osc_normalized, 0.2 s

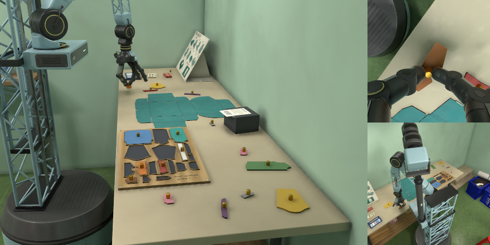R 369 277 59, 1 0 -100, 72 69 1, 8, tips 0 -17 175, 30 103 172, 0 14 178, -30 104 172. Base. Camera 649 -1738 582, 2 93 -36, 100 -2 0

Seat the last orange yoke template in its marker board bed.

[0.042, -0.332, 0.012, 0.000, 0.000, 0.000, 1.00, 0.000, 0.016, -0.003, 0.000, -0.024, 0.012, 0.000, -0.020, -0.006, 0.000, -0.023, 0.010, 0.000, 0.000, 0.000]
